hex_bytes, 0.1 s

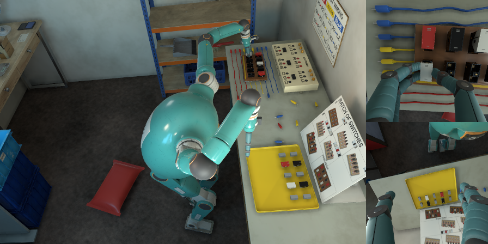R 149 1035 813, 0 100 0, 18 0 98, 126, tips 0 -75 146, 12 74 147, -12 74 147. L 295 1318 1770, 17 98 4, -5 5 -100, 17, tips 0 16 144, 12 -18 146, -12 -18 146. Base. Camera 2188, -9 74 67, 99 12 0

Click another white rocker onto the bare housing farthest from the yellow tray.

8008008008008008000008008008008008008008008008008027FA8147EF8207FBFBF800800800800800800800800800800800800
